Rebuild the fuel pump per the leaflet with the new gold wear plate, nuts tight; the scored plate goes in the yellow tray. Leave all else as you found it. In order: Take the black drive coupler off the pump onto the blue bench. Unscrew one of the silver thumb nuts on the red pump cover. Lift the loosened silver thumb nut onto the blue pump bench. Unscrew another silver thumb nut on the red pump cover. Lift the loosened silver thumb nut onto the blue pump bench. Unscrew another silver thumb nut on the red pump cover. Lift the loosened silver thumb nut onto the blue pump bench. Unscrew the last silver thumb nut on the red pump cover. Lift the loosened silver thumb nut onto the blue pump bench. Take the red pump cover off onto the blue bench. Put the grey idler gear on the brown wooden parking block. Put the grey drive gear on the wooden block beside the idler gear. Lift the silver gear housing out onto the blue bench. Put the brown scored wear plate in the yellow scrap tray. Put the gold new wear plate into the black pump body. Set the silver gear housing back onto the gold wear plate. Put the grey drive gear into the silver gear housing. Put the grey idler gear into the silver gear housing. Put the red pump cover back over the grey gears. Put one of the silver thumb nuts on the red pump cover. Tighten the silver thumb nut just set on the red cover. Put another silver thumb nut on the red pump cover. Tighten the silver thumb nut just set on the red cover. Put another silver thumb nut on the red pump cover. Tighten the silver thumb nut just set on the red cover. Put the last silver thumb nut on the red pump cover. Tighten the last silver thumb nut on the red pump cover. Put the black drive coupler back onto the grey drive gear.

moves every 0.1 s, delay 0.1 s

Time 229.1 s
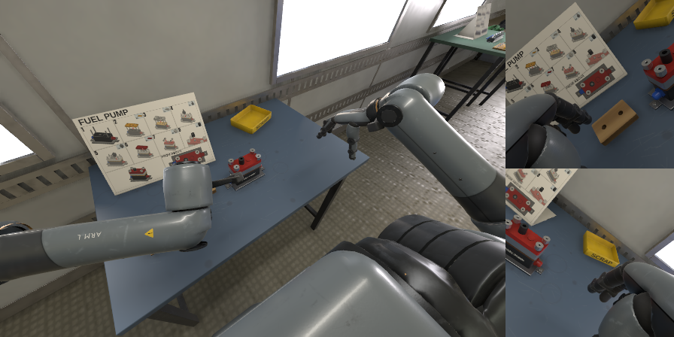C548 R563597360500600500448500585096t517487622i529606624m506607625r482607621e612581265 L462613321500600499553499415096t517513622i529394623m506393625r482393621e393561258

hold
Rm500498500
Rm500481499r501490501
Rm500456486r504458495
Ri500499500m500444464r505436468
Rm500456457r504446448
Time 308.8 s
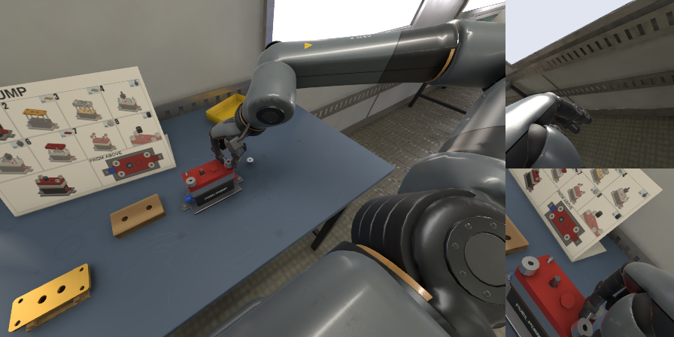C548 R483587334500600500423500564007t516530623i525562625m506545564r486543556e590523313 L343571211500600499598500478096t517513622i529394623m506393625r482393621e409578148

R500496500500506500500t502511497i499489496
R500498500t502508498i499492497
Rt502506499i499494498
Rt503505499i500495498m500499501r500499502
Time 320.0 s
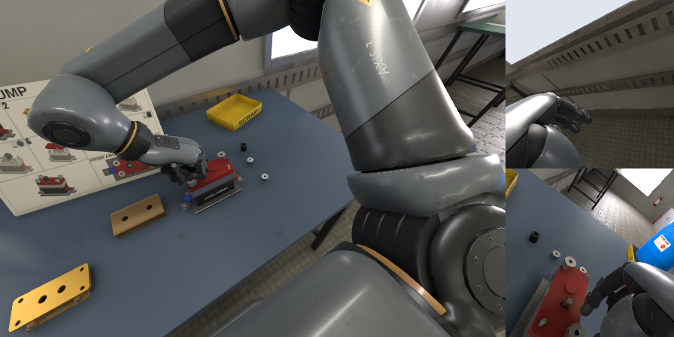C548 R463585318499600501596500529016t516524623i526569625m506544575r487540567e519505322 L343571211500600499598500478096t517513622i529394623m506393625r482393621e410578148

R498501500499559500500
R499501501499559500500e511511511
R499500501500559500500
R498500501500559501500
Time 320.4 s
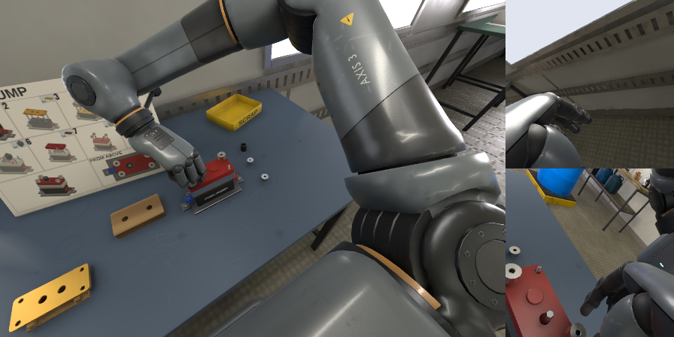C548 R462585318500600501584500445016t516524623i526569625m506544575r487540567e519510325 L343571211500600499598499478096t517513622i529394623m506393625r482393621e410578148

R498500501500560501500
R500500502499560501500
R500500502499560501500
R500501502500560501500
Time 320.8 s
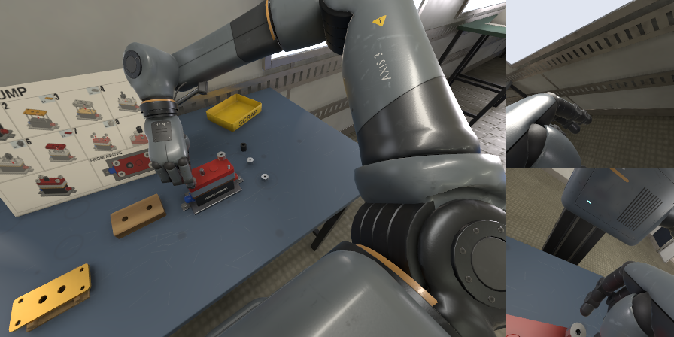C548 R461585319501600501509501400016t516524623i526569625m506544575r487540567e533512330 L343571211500600499598499478096t517513622i529394623m506393625r482393621e410578148

R500503502500558501500
R501507502500553501500
R501510501500542502500t501502500i500497500e537505494
R500507500500524502500t500504500i499495500e523507498
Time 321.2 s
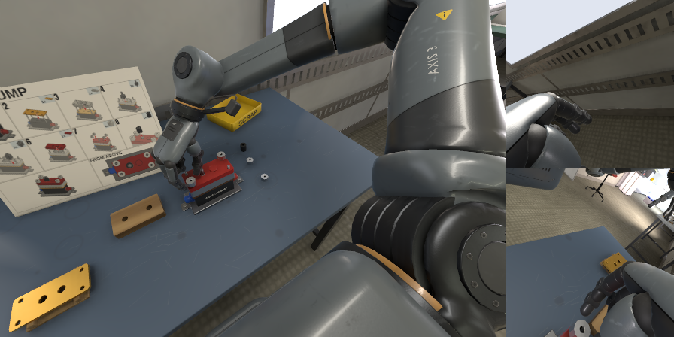C548 R461587320502600500434502425016t516524623i526569625m506544575r487540567e553510328 L343571211500600499598500478096t517513622i529394623m506393625r482393621e409578148

R500502500500508501500
Rt500503500i500495500
R500500500500500500500t500503500i500496500
hold
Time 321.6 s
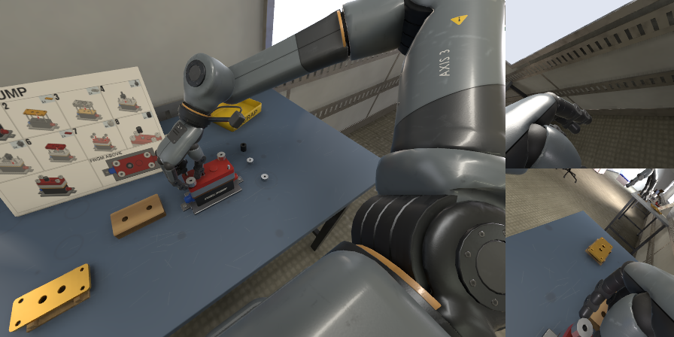C548 R461588320501600500424501435010t517528623i525564625m506544575r487540567e559512327 L343571211500600499598500478096t517513622i529394623m506393625r482393621e410578148

R500500500500496500500t501504499i500495498r500500499
R500500500500480500500t502514496i499485494m500500497r500500497
R499500499500462500500t502523492i498477490
R499500499500450500500t502523492i498477490m500500497r500500497
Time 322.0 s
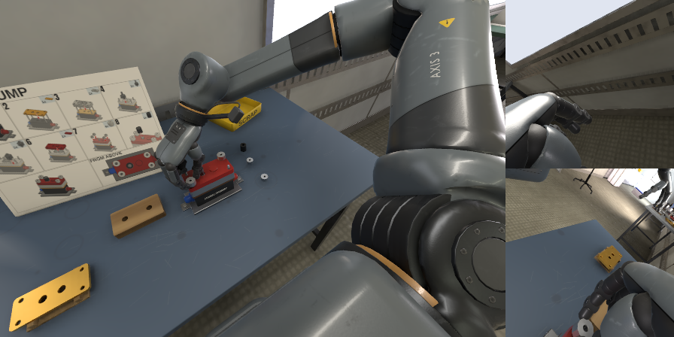C548 R461588320501600501439501421006t517530623i525562624m506544573r487541565e556513328 L343571211500600499598500478096t517513622i529394623m506393625r482393621e409578148

R499500499500444500500t503523492i498477490m500500497r500500497e452506509
R499499498500442500500m500500497r500500497
R499499498500440500500m500500497r500500497
R499499498500440499500t505523492m500500497r500500497e453501495
